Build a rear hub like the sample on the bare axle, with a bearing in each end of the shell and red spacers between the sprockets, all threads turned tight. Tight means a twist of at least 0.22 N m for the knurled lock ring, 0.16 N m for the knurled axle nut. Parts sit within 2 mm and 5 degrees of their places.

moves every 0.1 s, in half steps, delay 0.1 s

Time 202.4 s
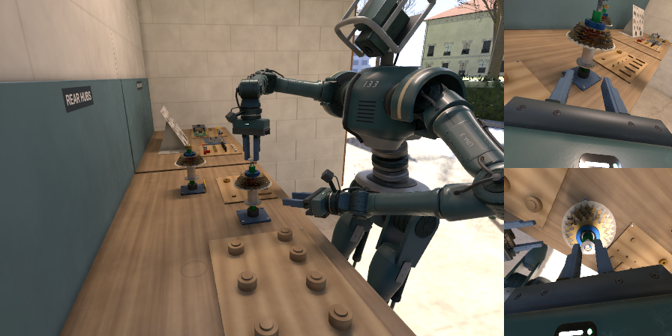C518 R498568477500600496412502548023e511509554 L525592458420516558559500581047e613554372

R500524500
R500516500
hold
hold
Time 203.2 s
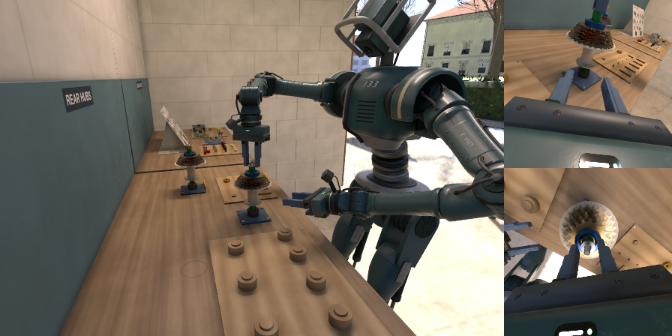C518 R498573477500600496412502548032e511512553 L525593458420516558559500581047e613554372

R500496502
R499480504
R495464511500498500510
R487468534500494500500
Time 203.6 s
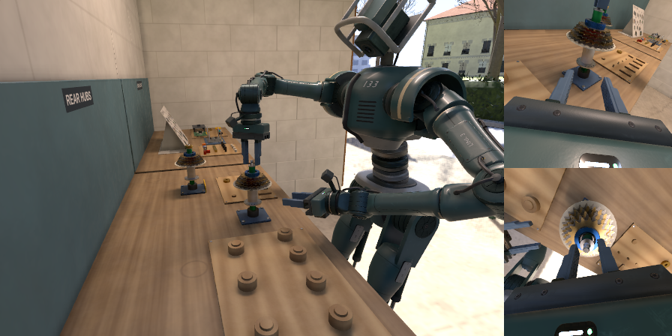C518 R498571478500600496412502548032e511511554 L525593458420516558559500581047e613554372

R478484563500490500500e505490555
R470504587500486500500e508498574
R465516599502482500500
R464524604502482500500
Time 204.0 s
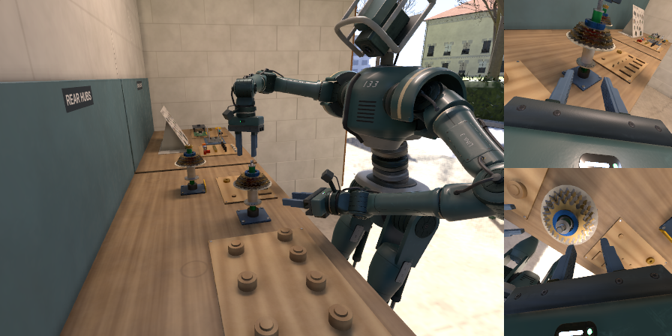C518 R494568489500600496409502542042e512509564 L525592458420516558559500581047e613554372

R464524604502482500500
R464526604502482500500e524514576
R461524606504482501500e526510568
R461524606504482501500e529510565
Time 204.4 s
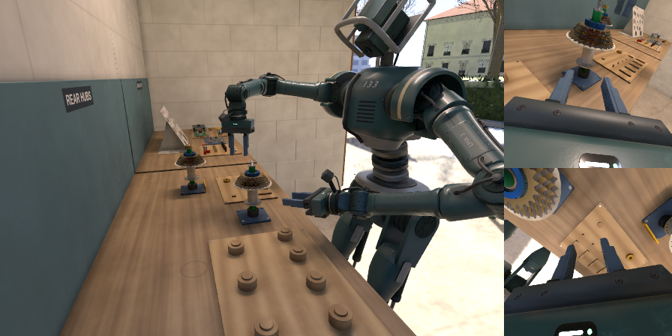C518 R485574514500600497404501528042e516513582 L525593458420516558559500581047e613554372

R464524604502482500500
R464526604502484500500
R464526604502484500500
R465536600502482500500
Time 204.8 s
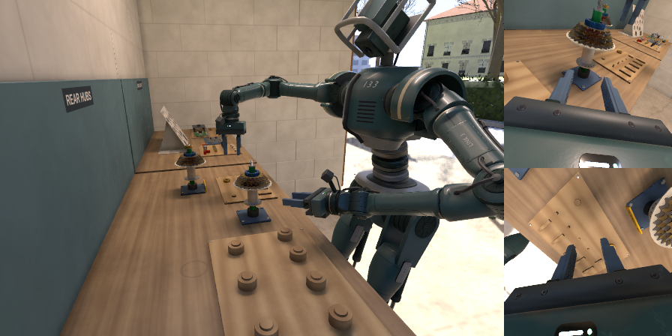C518 R477579536500600499401501516042e522516595 L525592458420516558559500581047e613554372

R466548595501484502500
R471568582501486502500e517518523
R477582566502488500500
R483592545502492500500
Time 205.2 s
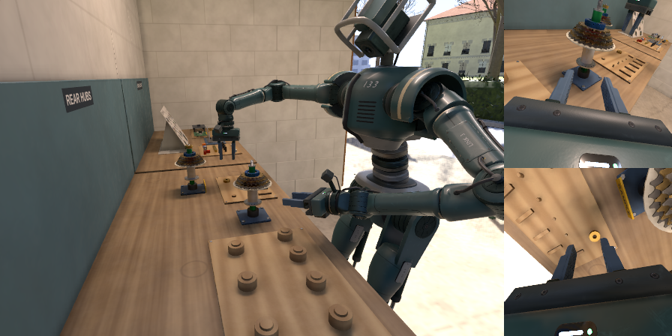C518 R471591554500600499400500504042e527521602 L525592458420516558559500581047e613554372

R489592528502496500500
R495572513
R499546504
R500522500
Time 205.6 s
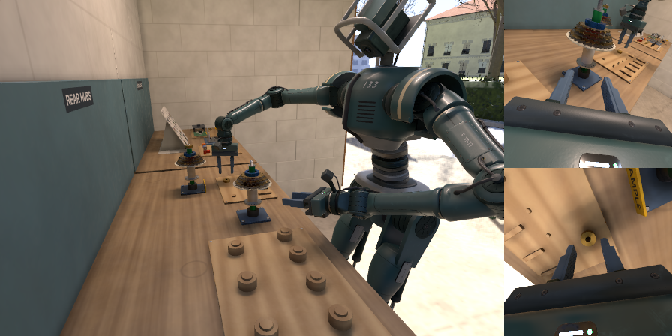C518 R469607560500600500400500502042e526527601 L525592458420516558559500581047e613554372

hold
hold
hold
R500514500
R500530502
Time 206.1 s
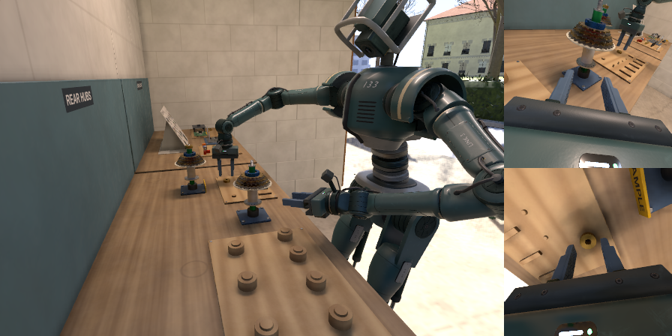C518 R469609560500600500400500502042e526528601 L525592458420516558559500581047e613554372

R500536502
R498530500
R500518498
R500508500
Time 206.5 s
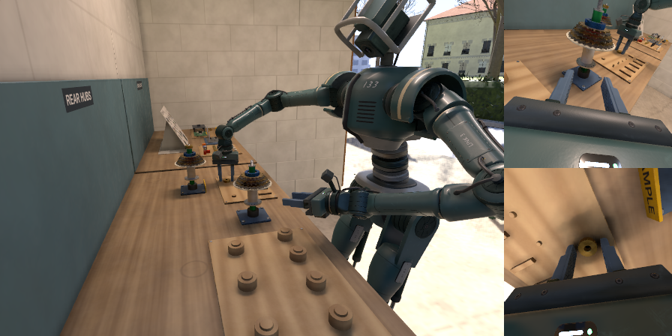C518 R468615560500600500400500502042e526531599 L525593458420516558559500581047e613554372

hold
hold
R500500500500500500460
R500500500500500500460
R500500500500500500463
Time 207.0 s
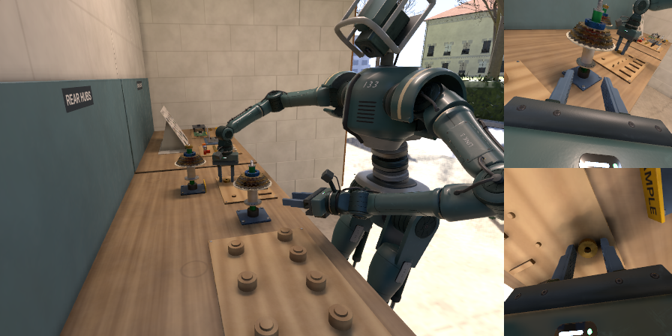C518 R469616560500600500400500502037e525532599 L525592458420516558559500581047e613554372

hold
hold
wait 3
R500480500
R500456500e504476509
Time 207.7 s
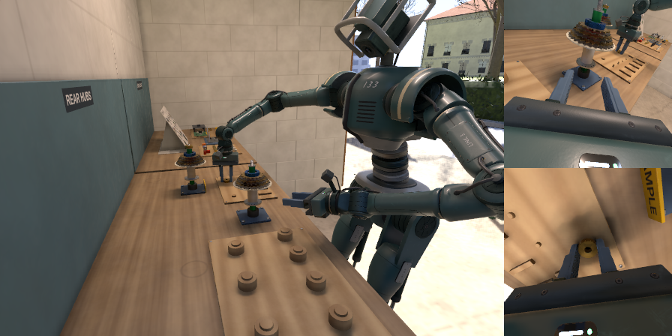C518 R469616560500600500400500502029e525532599 L525592458420516558559500581047e613554372

R500424500e507462514
R501406496500498500500
R506408483500492500500
R513426464500484500500
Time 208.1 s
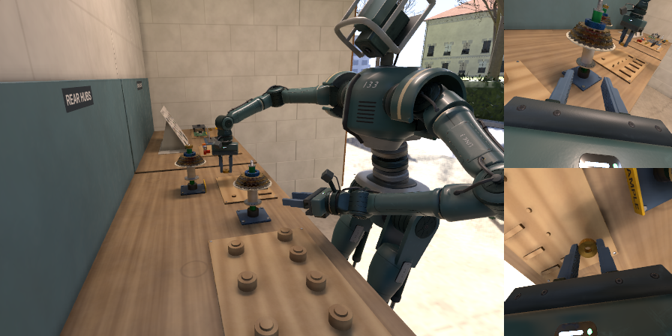C518 R468602560500600500400500501029e527525602 L525592458420516558559500581047e613554372

R522446437500472500500
R529460415500462500500
R534464403500456500500e474482465
R534464403500456500500e473480460
